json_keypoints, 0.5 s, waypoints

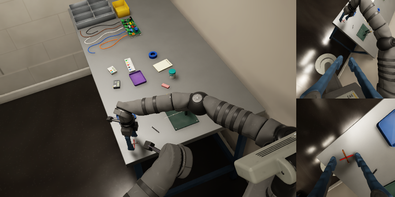R 698 -133 33, 0 0 -100, 42 -91 0, 66. L 340 16 380, 24 -41 -88, -20 -91 37, 20. Camera 66 438 1288, 43 -51 -75, -83 -55 -10
{"right": {"points": [698.5, -132.8, 153.3, 680.1, -93.9, 33.4, 716.0, -171.6, 33.2]}, "left": {"points": [311.3, 64.9, 485.3, 336.5, -2.4, 387.1, 344.5, 34.2, 372.4]}}

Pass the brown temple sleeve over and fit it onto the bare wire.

{"right": {"points": [678.2, -151.5, 149.3, 666.6, -137.9, 29.4, 688.9, -165.1, 29.3]}, "left": {"points": [312.0, 64.2, 485.6, 336.6, -2.6, 387.0, 344.9, 34.1, 372.4]}}
